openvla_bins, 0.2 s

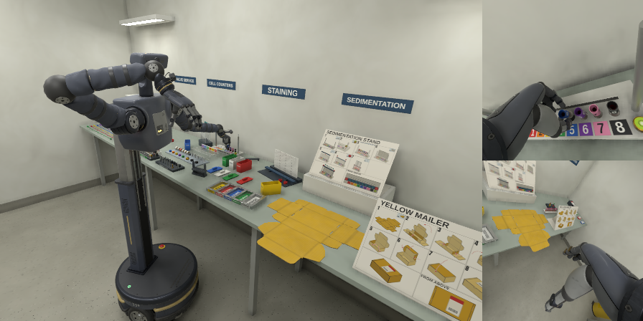R -214 -135 1020, -2 93 36, 97 11 -23, 96, tips 15 -12 123, 21 106 124, 4 106 125, -13 107 122, -28 104 102. L -116 -117 2318, 6 92 38, -40 37 -84, 14, tips 15 -27 124, 15 -67 125, 7 -44 69, -10 -40 62, -22 -40 57. Base. Camera 777, 2 -93 -36

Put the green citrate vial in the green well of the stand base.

128 128 128 128 128 128 255 128 128 128 128 128 128 128 128 128 128 128 128 128 128 128 128 127 128 128 128 128 36 128 128 128 128 128 128 128 128 129 128 128 129 128 128 129 128 128 128
